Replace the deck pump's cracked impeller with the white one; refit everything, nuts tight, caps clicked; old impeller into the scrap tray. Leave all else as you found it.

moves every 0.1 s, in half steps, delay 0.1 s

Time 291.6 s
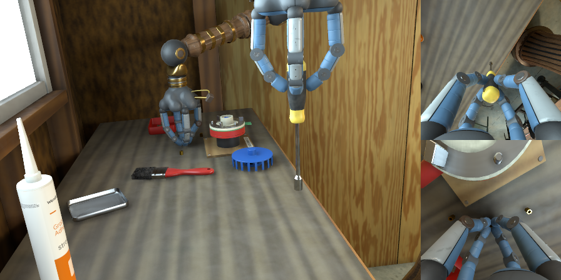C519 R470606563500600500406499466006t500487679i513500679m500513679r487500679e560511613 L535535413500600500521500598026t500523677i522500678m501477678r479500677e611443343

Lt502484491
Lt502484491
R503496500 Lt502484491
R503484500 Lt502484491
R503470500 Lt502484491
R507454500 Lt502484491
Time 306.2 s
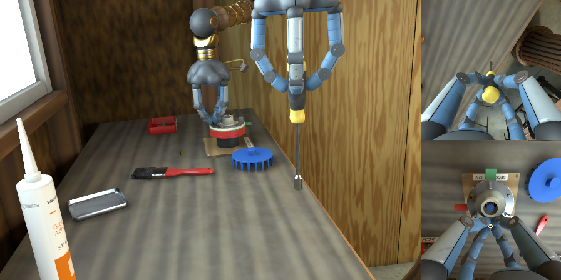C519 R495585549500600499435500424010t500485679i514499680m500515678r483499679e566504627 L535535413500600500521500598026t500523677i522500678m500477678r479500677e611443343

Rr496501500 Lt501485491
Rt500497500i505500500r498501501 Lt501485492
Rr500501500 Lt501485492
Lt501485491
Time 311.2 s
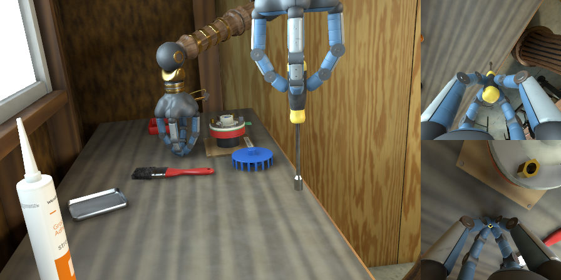C519 R470606540500600500483500402007t500486679i512500679m500513680r486500679e550506601 L535535412500600500521500598026t500523677i522500678m500477678r479500677e611443343

Rr509500495 Lt501485492
Lt501485492
Lt501485492
Lt501485491
R501498502 Lt501485491
R501488502 Lt501485491
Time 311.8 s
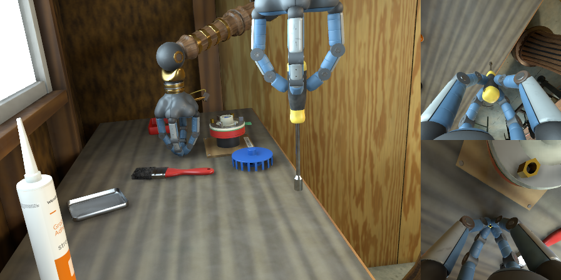C519 R469606540500600500483500402006t500486679i512500679m500512680r486500679e550506601 L535535412500600500521500598026t500523677i522500678m500477678r479500677e611443343

R504472502 Lt501485492
R508454501e493476508 Lt501485492
R513438501e493470515 Lt501485492
R527426503e500470527 Lt501485492
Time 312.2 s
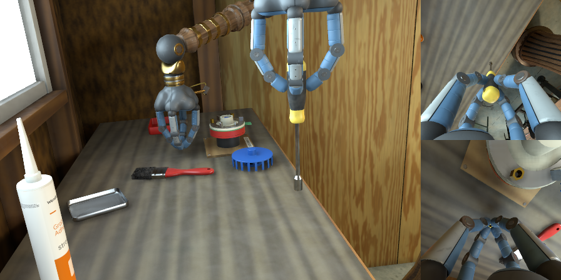C519 R471597540499600500483500402006t500486679i512500679m500512680r487500679e550502605 L535535412500600500521500598026t500523677i522500678m500477678r479500677e611443343

R543422501e507470537 Lt501485492
R561424502e515472544 Lt501485491
R574432503e521480546 Lt501485491
R584444503e523484545 Lt501485491
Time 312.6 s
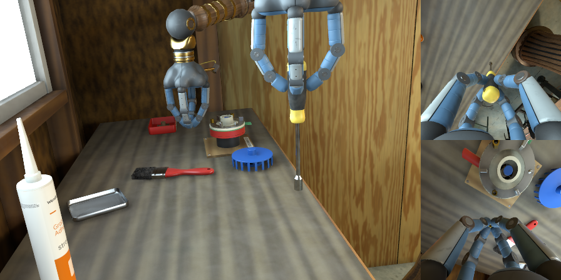C519 R481583541499600500482500402006t500486679i512500679m500512680r487500679e553497614 L535535412500600500521500598026t500523677i522500678m500477678r479500677e611443343

R591456503 Lt501485492
R598470502 Lt501485492
R598486502 Lt501485492
R588512502e530516528 Lt501485492
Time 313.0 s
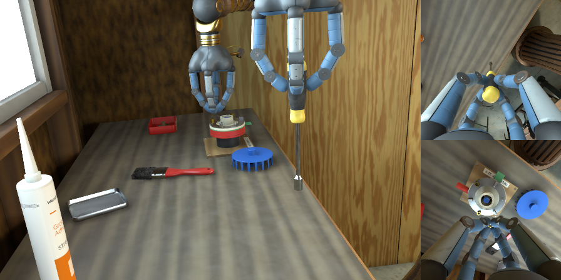C519 R503574541498600500482500402006t500486679i512500679m500512680r487500679e563495628 L535535412500600500521500598026t500523677i522500678m500477678r479500677e611443343

R573534501e525520517 Lt501485491
R543538501 Lt501485491
R516532501 Lt501485491
R504518499 Lt501485492
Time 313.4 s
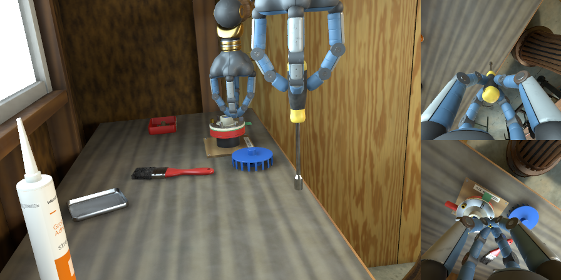C519 R513581541499600500483500402006t500486679i512500679m500512680r487500679e567498631 L535534413500600500521500598026t500523677i522500678m500477678r479500677e611443343

Lt501485492
Lt501485492
Lt501485492
R503498500 Lt501485491
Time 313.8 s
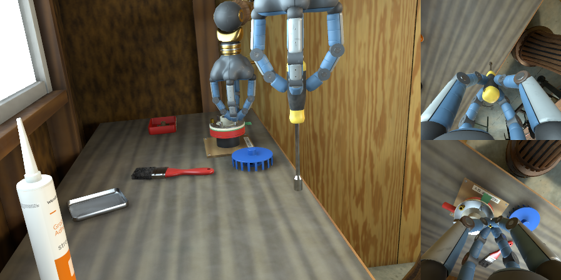C519 R513582541500600500483500402006t500486679i512500679m500512680r487500679e567500630 L535535413500600500521500598026t500523677i522500678m500477678r479500677e611443343

R501504502 Lt501485491
R500508500 Lt501485491
R500506500 Lt501485492
R502502499 Lt501485492
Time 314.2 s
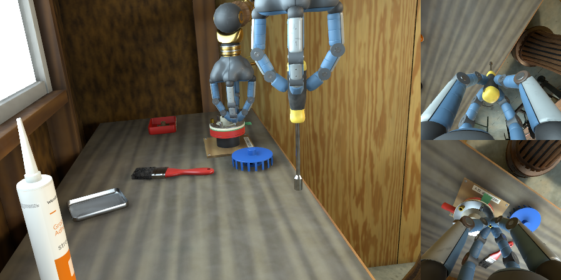C519 R512583541500600500482500402006t500486679i512500679m500512680r487500679e567500630 L535535413500600500521500598026t500523677i522500678m500477678r479500677e611443343

R503500498 Lt501485492
R506500498 Lt501485492
R506500501 Lt501485491
Lt501485491
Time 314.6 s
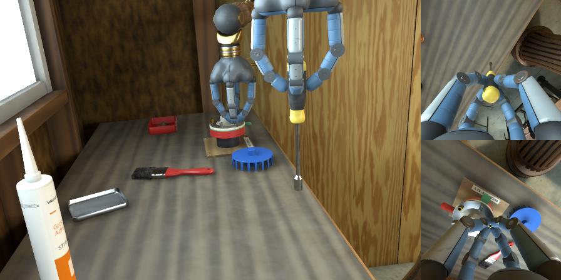C519 R513584541500600500483500402006t500486679i512500679m500512680r487500679e567501630 L535535413500600500521500598026t500523677i522500678m500477678r479500677e611443343

R502498503 Lt501485491
R501500502 Lt501485492
R500504500 Lt501485492
R502508499 Lt501485492
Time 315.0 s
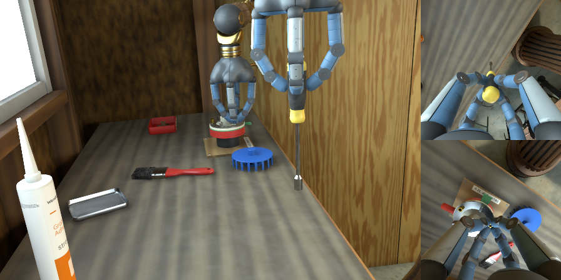C519 R513584541500600500483500402006t500486679i512500679m500512680r487500679e567501630 L535535413500600500521500598026t500523677i522500678m500477678r479500677e611443343

Ri491499495 Lt501485492
Lt501485491
Lt501485491
Lt501485491
Rt500506497i493499496m500492496r506500497 Lt501485492
Rt500502499i498500499m500498499r502500499 Lt501485492
Rt500499500i501500500m500501500r499500500 Lt501485492
Rt500499500i501500500m500501500r498500500 Lt501485492
Rt500498500i502500500m500502500r498500500 Lt501485491
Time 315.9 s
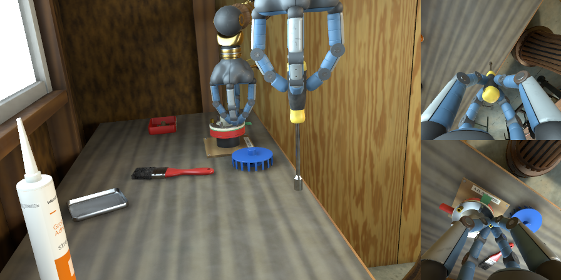C519 R513585541500600500482500402010t500485680i514500680m500514680r486500679e567501630 L535535412500600500521500598026t500523677i522500678m500477678r479500677e611443343

Rt500498500i502500500m500502500r497500500 Lt501485491
Rt500494499i507500499m500507499r494500500 Lt501485491
Rt500496499m500506499r496500500 Lt501485492
Rr497500500 Lt501485492
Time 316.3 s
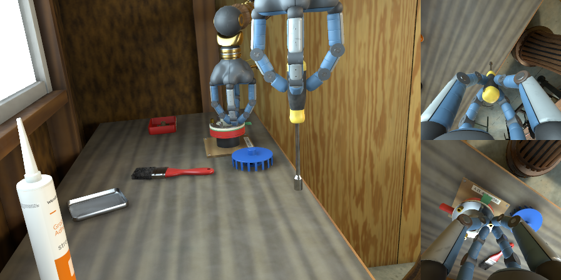C519 R513585541500600500483500402019t500480679i519500679m500519679r481500678e567501630 L535535413500600500521500598026t500523677i522500678m500477678r479500677e611443343

Ri502500500m500502500 Lt501485492
Lt501485492
Lt501485491
Lt501485491
Lt501485491
Lt501485492
R503494500 L502498506t501482490i478498488m501527483r520501489
R503478500 L500494527501504502500t501480488i475498485m501530480r523501487
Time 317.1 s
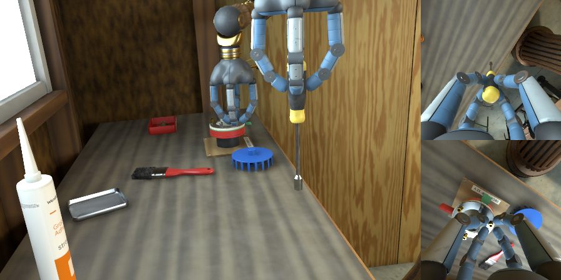C519 R513585541500600500483500402021t500480679i521500679m500521679r480500679e567501630 L535535413500600500521500598026t500523677i522500678m500477678r479500677e611443344

R502460503t500496500i503500500m500503500r496500500 L498490551501508502500t501479488m501531480
R498446514496504498500i504500500m500504500r495500500 L495488571502510503500t501479488r523501486
R491438531492510496500e512474526 L495488581502512503500t501480488e450500534
R485438558488514497500e530476540 L495488585504514505500t501480487e450498537
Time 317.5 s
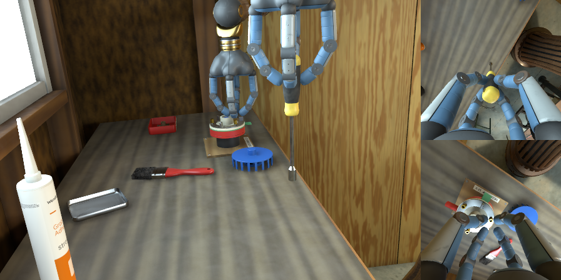C519 R512576543501600498480498402027t500476679i523500679m500523679r477500678e569497634 L533533425498600502527499596026t500523677i522500678m501477678r479500677e603443349

R481442579484518495500t500499500e547484550 L495486585504514505500t501480487e452502535
R476450592481522494500e555494549 L499486583504512505500t501480488e454506536
R475462598480524493500e556502543 L497488581505512506500t501480488e454506536
R473472602479526491500e554508537 L496490580505514506500t501480488e454506536
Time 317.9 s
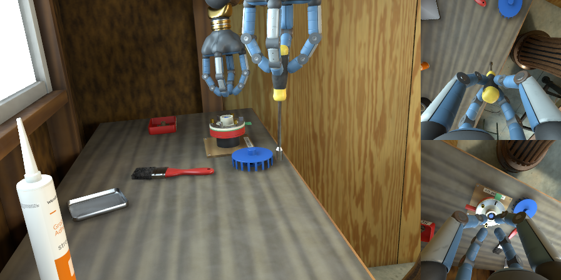C519 R507564560503599485466487407030t500475679i524500679m500525679r475500679e582495645 L532531443495600504536498593026t500523677i522500678m501477678r479500677e593443356

R471478603480528493500e548510529 L498490578505514506500t501480488e455506540
R473484602480526493500e541510522 L498492578505514506500t501480488e456508542
R473488602481524494500e533510515 L498494578505512506500t501480488i475497485e457510544
R473492602484522495500e523508508 L498498576506512508500t501480488e462510543
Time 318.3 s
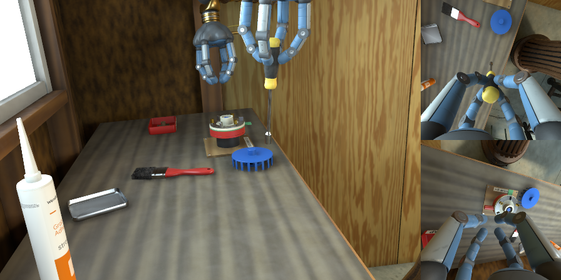C519 R501560583505595468447475419030t500475679i524500679m500525679r475500679e593497652 L530529461491599507546498589026t500523677i522500678m501477678r479500677e584444366

R475498595485520493500e512506503 L501500576506514508500t501480488
R481504576489516495500e503506500 L501502576504514509500t501480488
R486510552494510499500e498506497 L500502577504512509500t501480488
R493506525 L500502577504512509500t501480488m501531479
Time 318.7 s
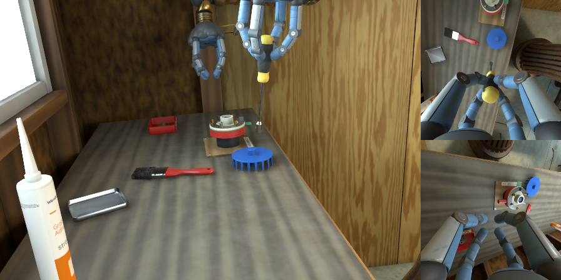C519 R495560602504590457436469430030t500475679i524500679m500525679r475500679e596498652 L530530479486598511555498584026t500523677i522500678m501477678r479500677e575445376

R501500504 L498502576504514509500t501480488
R505498496 L498502576503514508500t501480488e464512556
L500500577503512508500t501480488e465508560
L499502580503512508500t501480488e466510562
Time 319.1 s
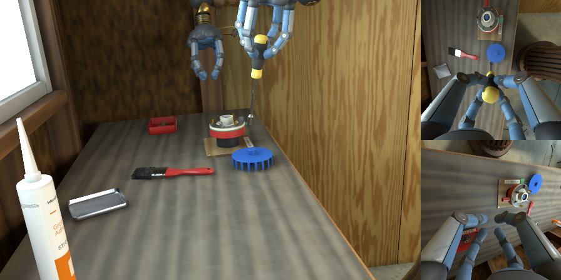C519 R494561604503590457435469430030t500475679i524500679m500525679r475500679e596499653 L528530497482597515563500578026t500523677i522500678m501477678r479500677e567447388

L497502581503514508500t501480488e467514566
L496502580503514508500t501480488e470514567
L498502578503512508500t502480488e472512567
L496502575501512509500t502480488e475510568
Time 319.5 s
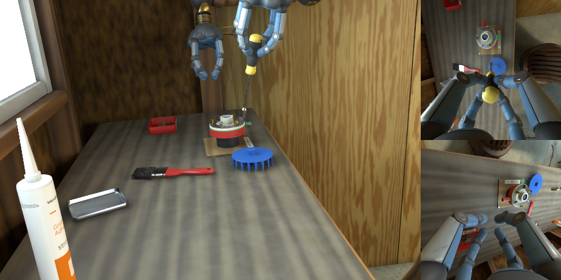C519 R494561604503590458435469430030t500475679i524500679m500525679r475500679e596498653 L527531515479596518570502571026t500523677i522500678m501477678r479500677e561449403

L498502568501514509500t502480488e480506564
L498510551500514507500t502480488
L498518534498512504500t502480488
L500528517500510503500t502480488i474497484
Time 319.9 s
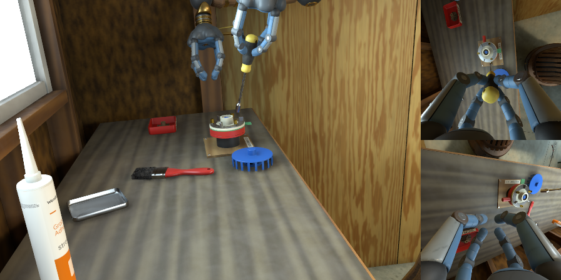C519 R494561604503590458435469430030t500475679i524500679m500525679r475500679e596499653 L525534529476595520577506564026t500523677i522500678m501477678r479500677e557451414

L502530503500506503500t502480488
L503518498t502480488
Lt502480488
Lt502480488
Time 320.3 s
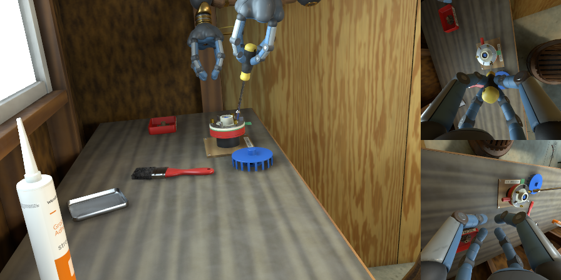C519 R494561604503591458435469430030t500475679i524500679m500525679r475500679e596499653 L525539531476595520579507561026t500523677i522500677m501477678r479500677e557454415

Lt502480488
Lt502480488
Lt502480488
Lt502480488
Lt502480488
Lt502480488
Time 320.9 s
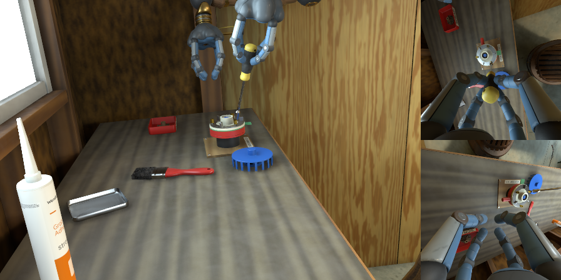C519 R494561604503590458435469430030t500475679i524500679m500525679r475500679e596499653 L525539531476595520579507561026t500523677i522500677m501477678r479500677e557454415

Lt502480488
Lt502480488
Lt502480488
Lt502480488
Lt502480488
R502496496 Lt502480488
R504496495 Lt502480488
Lt502480488
Lt502480488
Lt502480488
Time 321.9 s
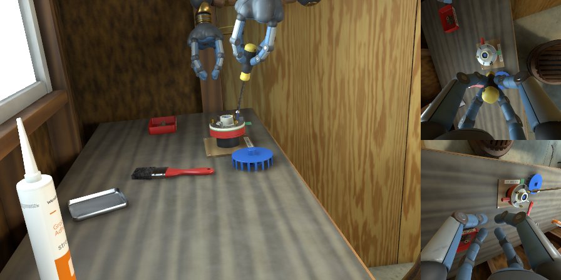C519 R494561604503590458435469430030t500475679i524500679m500525679r475500679e596499653 L525539531476595520579507561026t500523677i522500677m501477678r479500677e557454415

Lt502480488
L504500499t502480488
L502506499502498499500t502480488
L500506500t502480488m500532479
L502504499t502480488
L500500500501500502500t502480488
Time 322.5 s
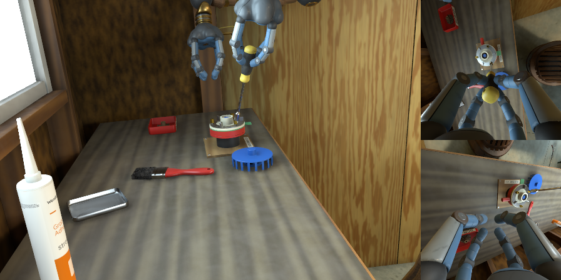C519 R494561603503590458435469430030t500475679i524500679m500525679r475500679e596499653 L525540531476595520579506562026t500523677i522500677m500477678r479500677e557455415

L497498502t502481488e499496508
L495496504498514504500t502481488
L495496506491534509500t502481488m501532479r523501487
L496496505495520504500t502480488
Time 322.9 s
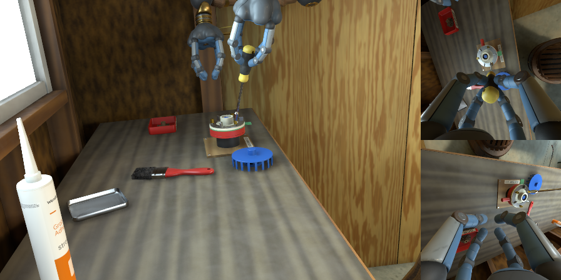C519 R495561603503590458435469430030t500475679i524500679m500525679r475500679e596499653 L524540532476595521583509555026t500523677i522500677m500477678r479500677e557454416

L498498501505482496500t502481489
L500498500513450491500t502481489e498512507
L500496500515436487500t502481489
L495494506509448486500t502481488
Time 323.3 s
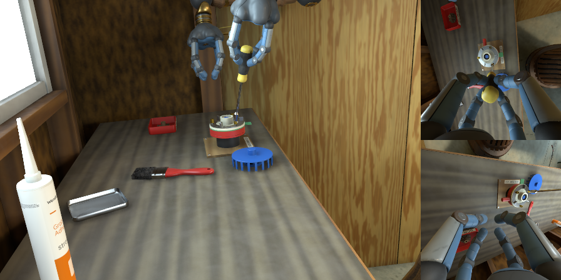C519 R494561603503590458435469430030t500475679i524500679m500525679r475500679e596499653 L522540533477595520572503570026t500523677i522500678m501477678r479500677e556455417

L485494513501472487500t502480488
L481492519490508490500t502480488
L480492520481544494500t502480488r522502487e492490560
L479494518480566497500t502480488e494492559
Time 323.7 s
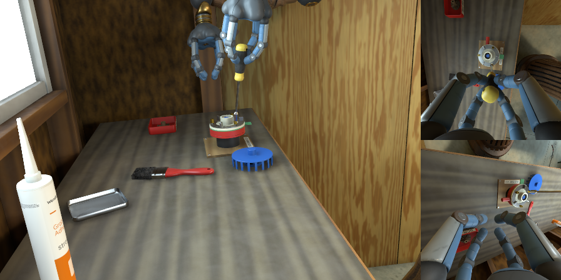C519 R494561604503591458435469430030t500475679i524500679m500525679r475500679e596499653 L518539537485598513569501572026t500523677i522500678m501477678r479500677e555455427

L482496516482572496500t502481489e495500558
L482496513484562495500t502481489e497504560
L485496513490524493500t502481489
L487496512493480490500t502480489
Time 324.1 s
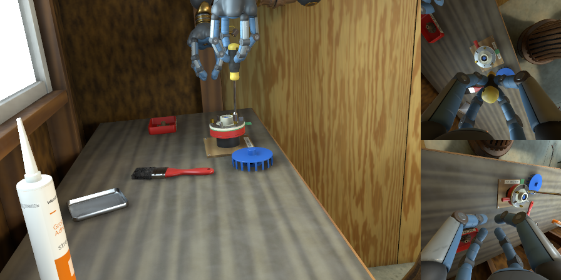C519 R494561604503591458435469430030t500475679i524500679m500525679r475500679e596498653 L514539540495600505592503540026t500523677i522500678m500477678r479500677e554455439

L490498510496444491500t502481489
L494498505496436495500t502480489e500506540
L500500500499474498500t502480488e501498522
L504498495500512500500t502480488
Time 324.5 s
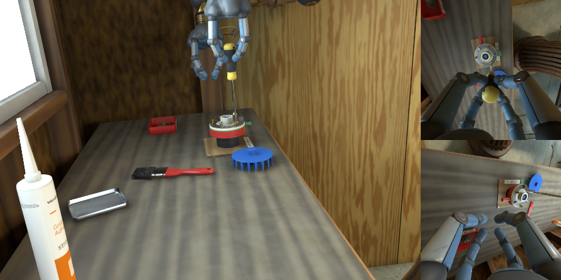C519 R494561604503590458435469430030t500475679i524500679m500525679r475500679e596499653 L512539542500600501574500567026t500523677i522500678m500477678r479500677e554456445

L506498495501516502500t502480488
L503496498501506502500t502480488
L503498498500502500500t502480488
Lt502480488
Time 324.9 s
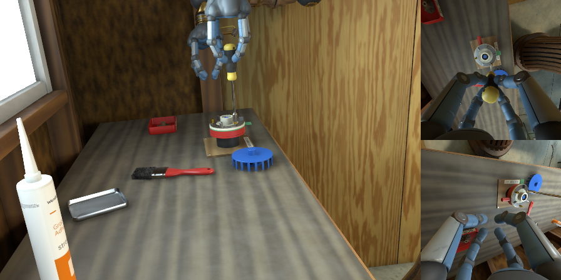C519 R494561603503591458435469430030t500475679i524500679m500525679r475500679e596499653 L512539541500600501579500561026t500523677i522500678m500477678r479500677e554456445

Lt502480488r522501488
Lt502480488
Lt502480488
Lt502480488
Lt502480488
Lt502480488
Lt502480488
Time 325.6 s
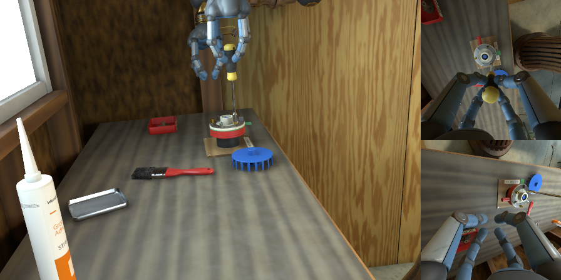C519 R494561603503590458435469430030t500475679i524500679m500525679r475500679e596499653 L512539542500600501579500561026t500523677i522500678m500477678r479500677e554456445

L505496496t502480488
Lt502480488
L503496498t502480488
Lt502480488
Lt502480488
L503500498t502480488
L503504498t502480488
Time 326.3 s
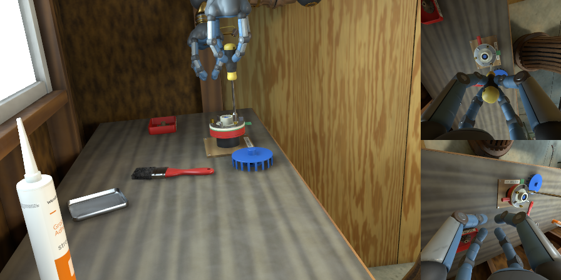C519 R494561603503590458435469430030t500475679i524500679m500525679r475500679e596499653 L513539541500600501579500561026t500523677i522500677m500477678r479500677e554456444

L503502498500524500500t502480488
L503500498500562500500t502480488
L503498498500586500500t502480488e499508513
L503498498501592502500t502480488
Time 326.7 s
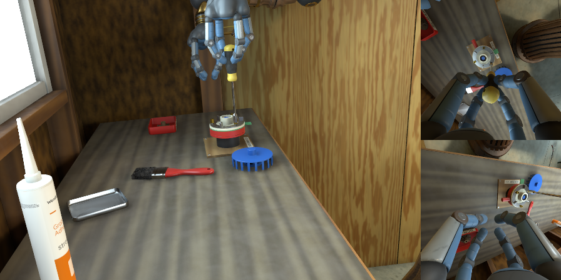C519 R494561603503590457435469430030t500475679i524500679m500525679r475500679e596498653 L513540541501600501597499526026t500523677i522500677m500477678r479500677e554457445

L503498498501592502500t502480488e500504510
L503498498500590500500t502480488
L503496500500590500500t502480488
L503496500500592500500t502480488e500508517
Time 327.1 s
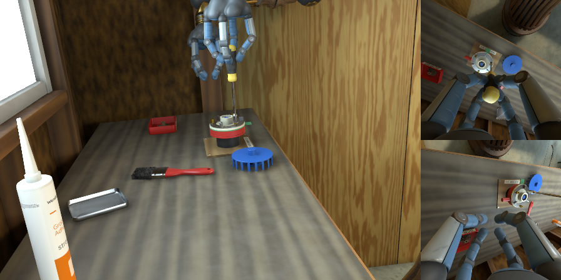C519 R494561603503590458435469430030t500475679i524500679m500525679r475500679e596498653 L512540541501600501591499458026t500523677i522500677m500477678r479500677e554459445

L503496498500592500500t502480488
L503496498501590502500t502480488e499504513
L503498498501590502500t502480488
L504498499500592500500t502480488e500506517
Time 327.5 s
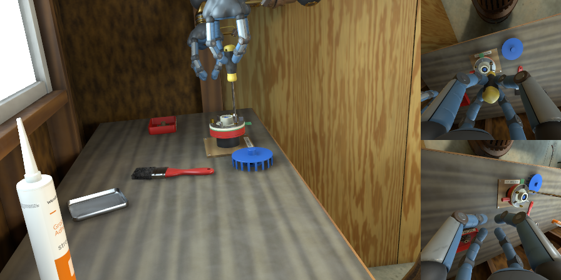C519 R494561604503590458435469430030t500475679i524500679m500525679r475500679e596498653 L512540541501600500542500409026t500523677i522500677m500477678r479500677e554459445

L504498499500594500500t502480488
Re489498495 L503498498501594502500t502480488e501504512
L503498498500596500500t502480488i474498484
R503496498500500500500 L503496498500596500500t502480488e499506513
